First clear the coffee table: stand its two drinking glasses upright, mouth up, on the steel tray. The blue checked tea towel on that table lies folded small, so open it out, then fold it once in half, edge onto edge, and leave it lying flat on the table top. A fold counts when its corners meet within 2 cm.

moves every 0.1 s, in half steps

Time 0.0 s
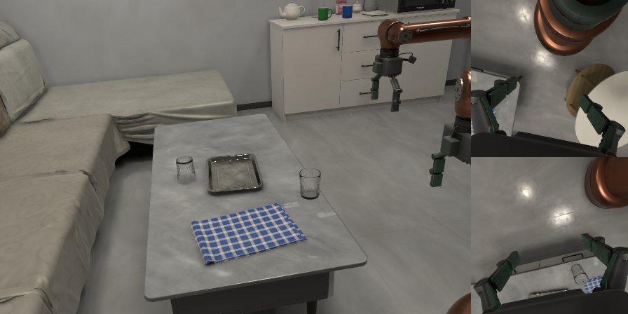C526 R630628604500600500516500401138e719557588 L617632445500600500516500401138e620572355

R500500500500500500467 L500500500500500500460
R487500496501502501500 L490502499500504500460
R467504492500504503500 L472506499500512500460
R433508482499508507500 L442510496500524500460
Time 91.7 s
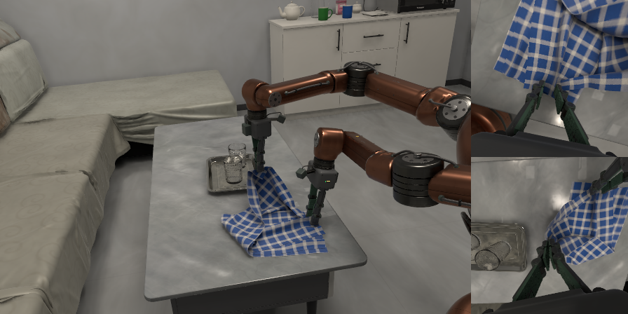C526 R510660556499600500537500407002e597594580 L550689521483598496478501598026e592613440

R508522464 L498460468503498493500
R506518472 L498472449504498488500e452484436
R505510482 L498482442503496486500
R502504489 L500488448502498489500
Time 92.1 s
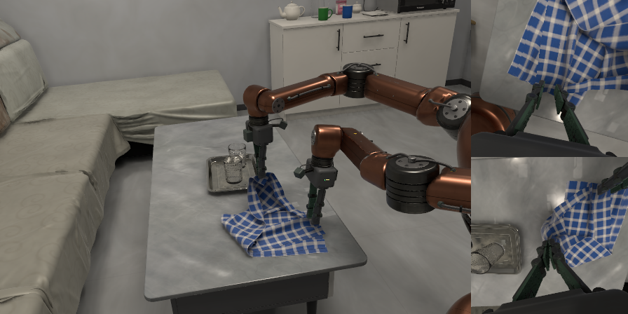C526 R511663552500600500537500407002e597595579 L549684514489599497477500597026e585610431

R502502492 L503494467502498492500
hold
hold
hold
R500496500
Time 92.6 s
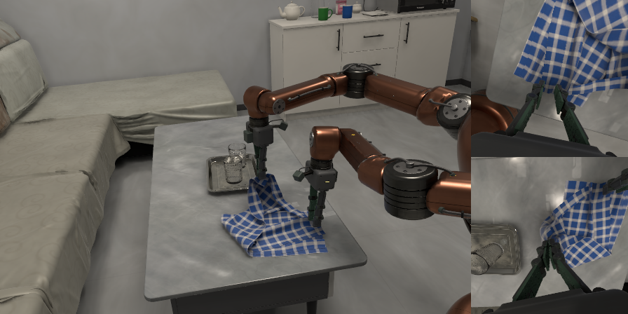C526 R511663551500600500537500407002e596595579 L550684511492600498477500597026e582610426

hold
hold
hold
L502510506500498500511
R502498499 L501520513501496497500
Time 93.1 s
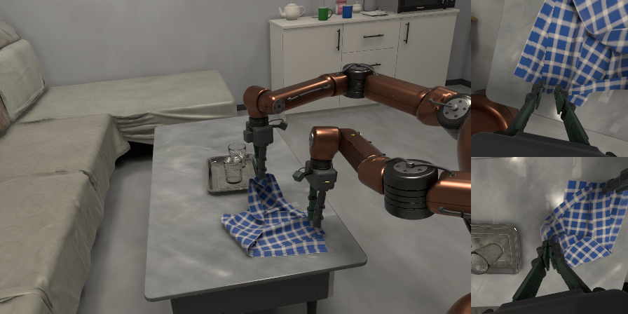C526 R511663551499600500537500407002e596595579 L550685511492600498476500597030e582611427

L503532515501494497500
L503534512
L502534506
L502530503
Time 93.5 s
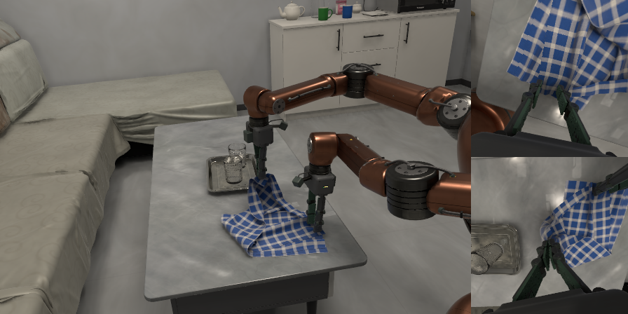C526 R511663551499600500537500407002e596595579 L550690513493600498474500597037e585614430

L500520500
hold
hold
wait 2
L502500499500500500490
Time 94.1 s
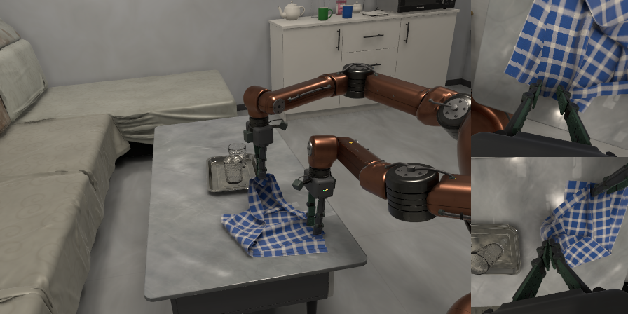C526 R511663551499600500537500407002e596595579 L550692513493600498474500597037e586615431

L502500499500500500490
L502500499500500500490
L500500500500500500490
L500500500500500500490
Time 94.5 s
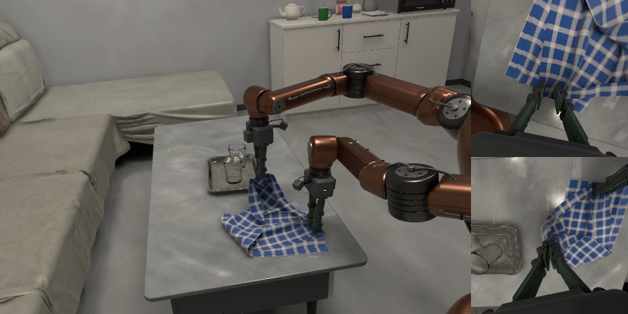C526 R511663551500600500537500407002e596595579 L550692513493600498474500597020e586615431

L500500500500500500490
L502500499500500500491
L502500499500500500493
hold
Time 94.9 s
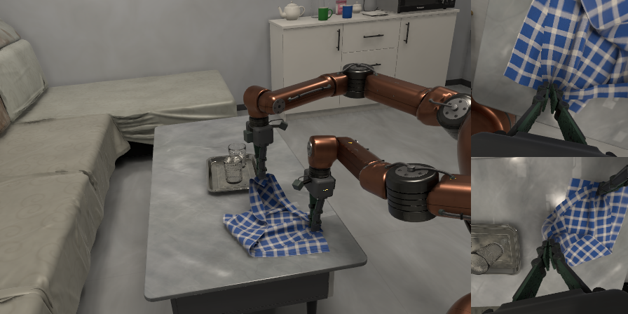C526 R511663551499600500537500407002e596595579 L550692513493600498474500597006e586615431

hold
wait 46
L502500499500500500506
hold
hold
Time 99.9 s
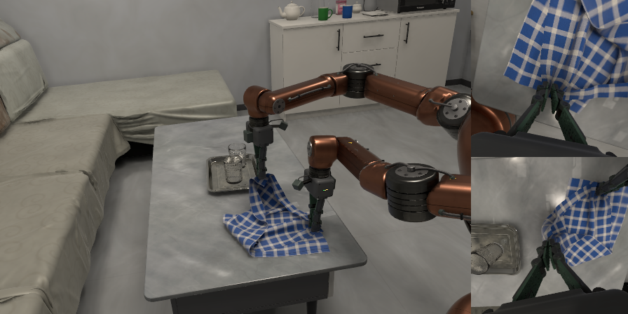C526 R511663551500600500537500407002e596595579 L550692513493600498474500597012e586615431

hold
L500494500
L500486500
L500482500
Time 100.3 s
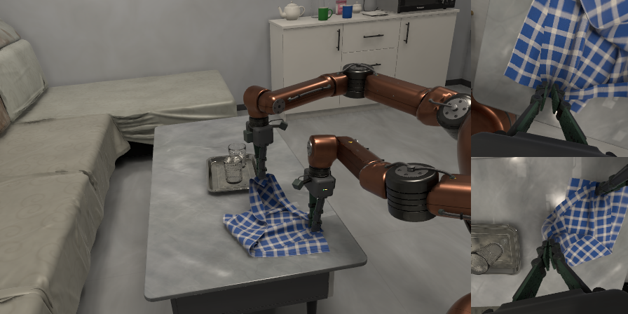C526 R511663551500600500537500407002e596595579 L550691513493600498474500597012e586615431

L502484499
hold
hold
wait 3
L499498498500500500488
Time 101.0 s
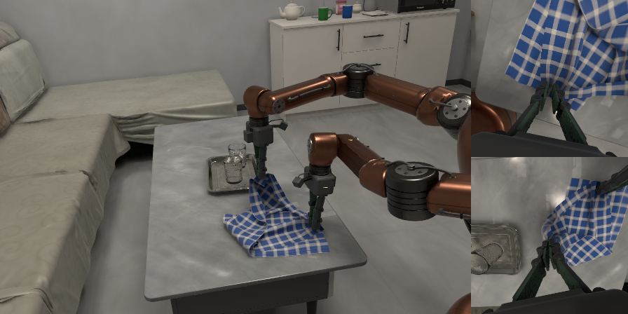C526 R511663551499600500537500407002e596595579 L550690513493600498474500597012e585614430

hold
hold
hold
hold
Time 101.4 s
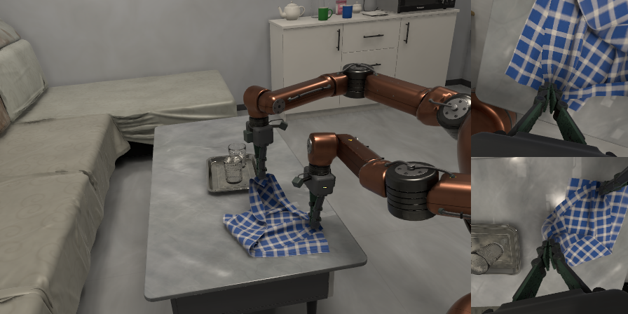C526 R511663551500600500537500407002e596595579 L550690513493600498474500597003e585614431

hold
hold
hold
hold
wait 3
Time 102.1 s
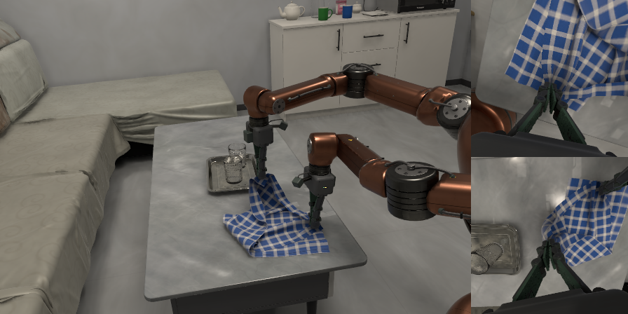C526 R511663551500600500537500407002e596595579 L550690513493600498474500597002e585614431

R502488499 L504484495502486499500
R502476499 L507466488501472497500
R500456500499502503500 L510434475503448493500e474468467
R501438502 L509408466506432487500e466460451
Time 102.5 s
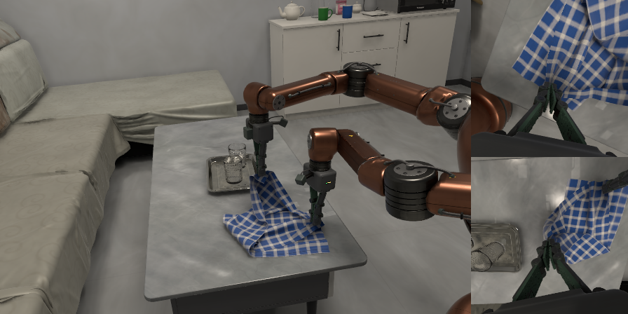C526 R511659551499600500537500407002e597594579 L551684511495600498457500590002e583612428

R500424504497506507500 L501384454511418484500e456454428
R499412506496510512500 L490368447516414477500e454456413
R498406508495518518500 L474358441523418476500e453458397
R498406511494522523500 L457354437529426474500e456462388
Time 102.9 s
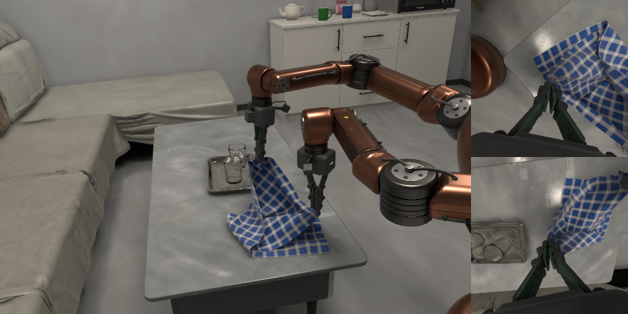C526 R510645552492600498531500405002e600589581 L549663503505600509421499561002e576605415

R496410512491524527500 L444356436534434476500
R497410514491526530500 L437358436538438478500
R497410514492526532500 L437358439540442481500
R496410512495528532500 L438360438542444485500
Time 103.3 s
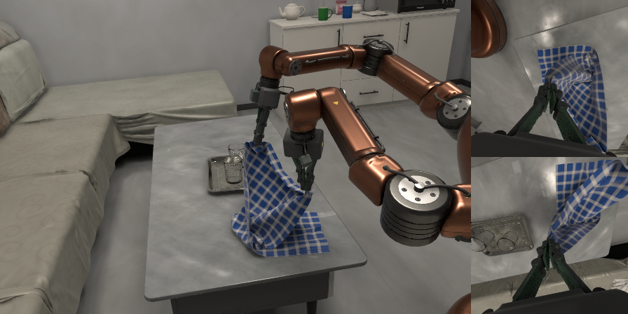C526 R509631555475597496517500401002e611578583 L539640493510594532405500530002e570601395

R496412512496528531500 L438360438545444488500e488490379
R496412512497528533500 L438362438545444492500e496492379
R493410512497526533500 L438362440546444497500
R489410509500526533500 L439364442543446501500
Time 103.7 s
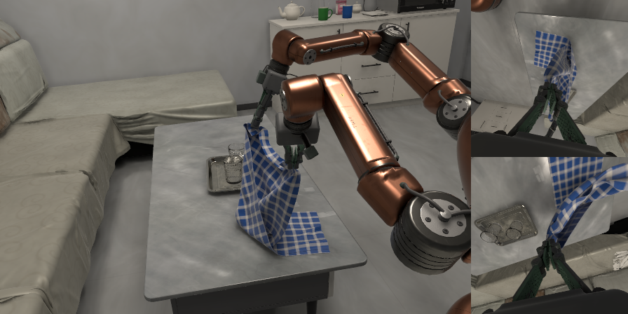C526 R509619556459591499503500400002e621567583 L530620484501584554400500502002e569599376

R478410507500524533500 L433368444543448503500
R462410503502522532500e510496501 L426372448540450507500
R443406501502518532500 L415378453539452508500
R427406495502516529500 L406382458535454510500
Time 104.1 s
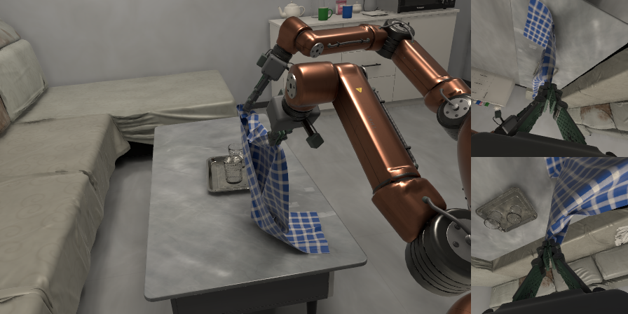C526 R502602557442581506489500401002e624564582 L516596474478568570405500470002e570599363

R408404490504512528500 L396390465532458513500
R393404486504508528500 L388396467528462513500
R383404485504508528500e352604470 L383400471526464514500
R378404484504506528500 L382402472524464515500
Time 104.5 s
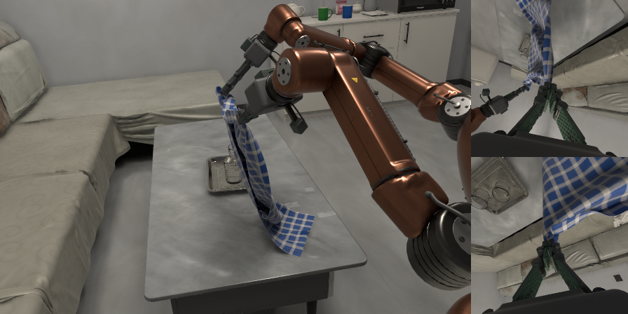C526 R485587556431572510484499401002e606579581 L497579469459554573413501451002e570595362

R377402482507506529500 L382402472523464516500
R374400479507506529500 L382402472524464518500e496466531
R374402479507506529500 L380404473522464519500e498464537
R373402480507506529500 L379404476520464520500e500462545
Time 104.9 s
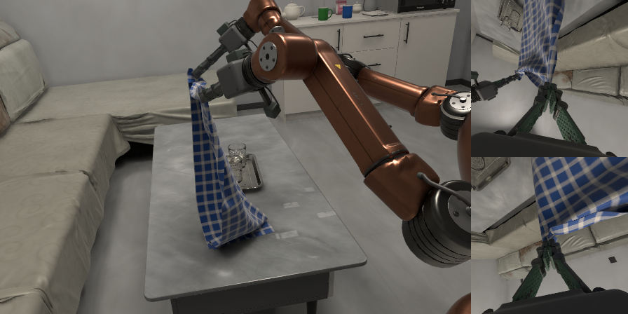C526 R464571553422561514482499402002e583587569 L477564465441540570424501435002e570590367

R373400480508504528500 L378404474520464520500
R375400481508504528500 L382404476519466521500
R380406480508504528500 L385410477517466522500
R391412482507506526500 L394416480514468522500
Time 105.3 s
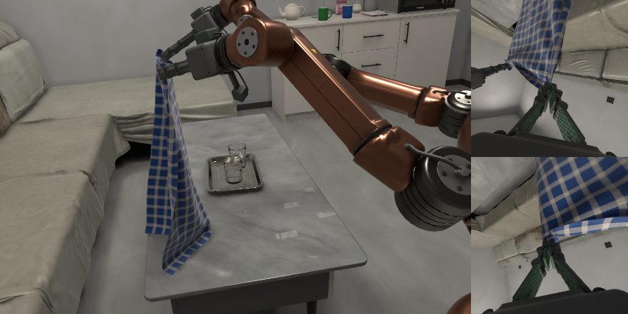C526 R446557550415551517480499402002e568583551 L460550461427528562436501424002e570581378

R413428487507506522500 L415432483512472518500
R437446491506504517500 L439448487509480513500
R465466494 L466470491505486508500
hold
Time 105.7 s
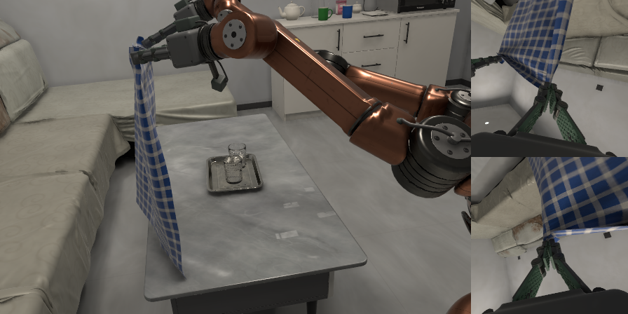C526 R433548548411542520478500402002e561577537 L448541459418518554445501416002e572574390

hold
R500496500
hold
hold
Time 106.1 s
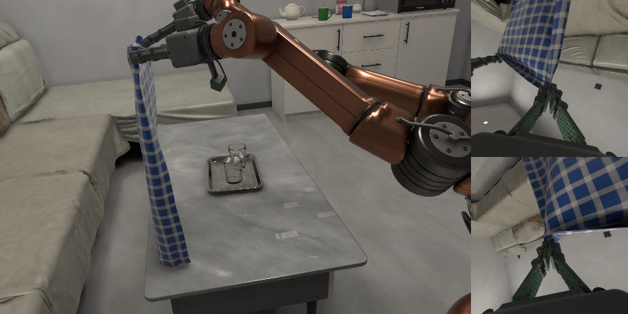C526 R433547548411541520478500402002e561576537 L447540459417518553447501415002e573574391

hold
hold
hold
hold
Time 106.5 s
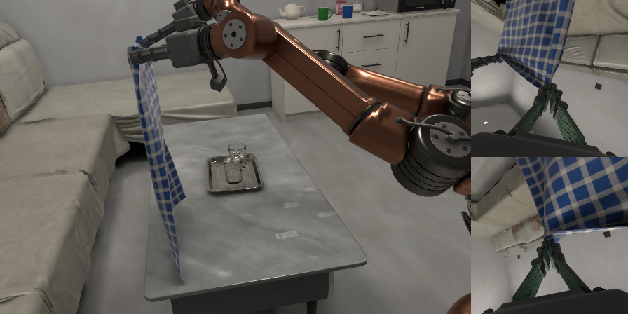C526 R433547548411541520478500402002e561576536 L447540459417518553447501415002e573574391

hold
hold
hold
L502496499
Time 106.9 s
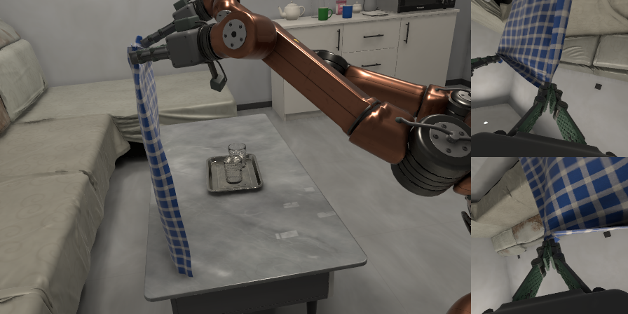C526 R433547548411541520478500402002e561576536 L447540459417518553447501415002e573574391

hold
hold
hold
hold
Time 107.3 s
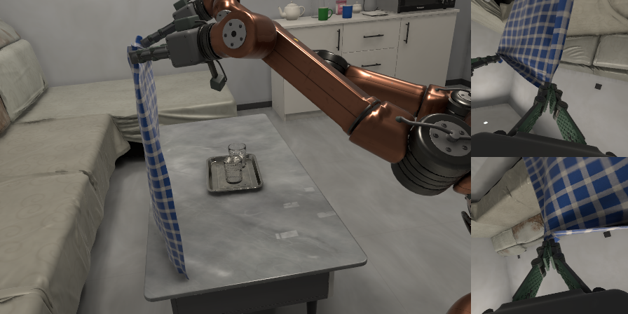C526 R433547548411541520478500402002e561576536 L447540459417518553447501415002e573574391

hold
hold
hold
hold
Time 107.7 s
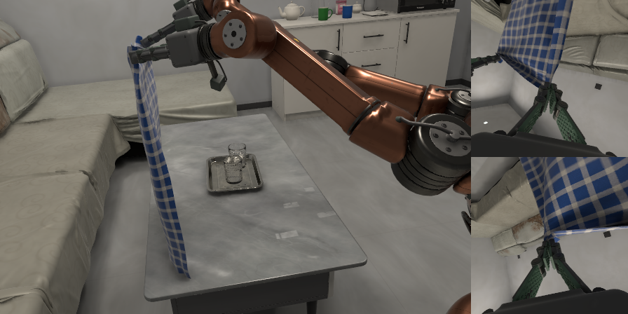C526 R433547548411541520478500402002e561576536 L447540459417518553447501415002e573574391

hold
hold
hold
hold
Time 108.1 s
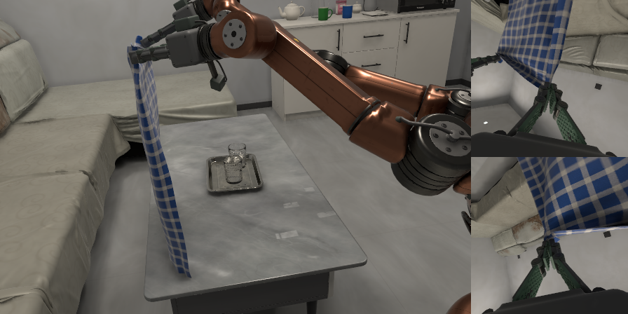C526 R433547548411541520478500402002e561576536 L447540459417518553447501415002e573574391

hold
hold
hold
hold
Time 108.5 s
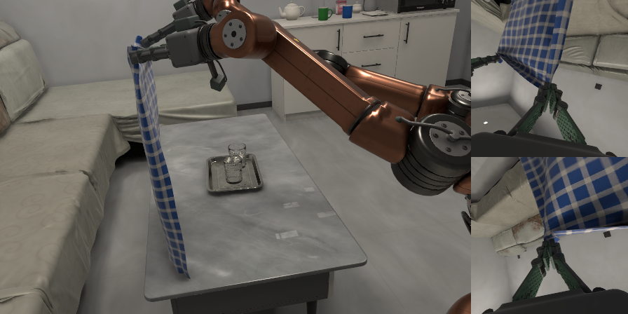C526 R433547548411541520478500402002e561576536 L447540459417518553447501415002e573574391

hold
hold
hold
hold
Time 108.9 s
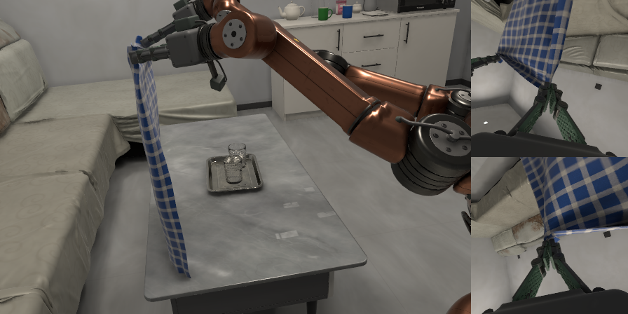C526 R433547548411541520478500402002e561576536 L447540459417518553447501415002e573574391

hold
hold
hold
hold
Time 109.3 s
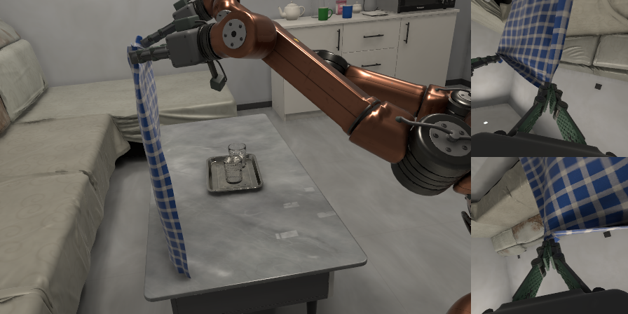C526 R433547548411541520478500402002e561576536 L447540459417518553447501415002e573574391

hold
hold
hold
hold
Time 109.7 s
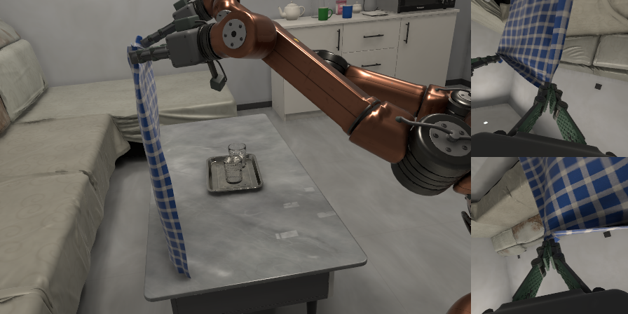C526 R433547548411541520478500402002e561576536 L447540459417518553447501415002e573574391

hold
hold
hold
hold
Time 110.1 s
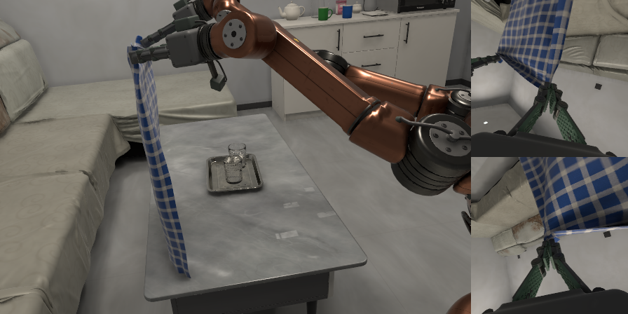C526 R433547548411541520478500402002e561576536 L447540459417518553447501415002e573574391

hold
hold
hold
hold
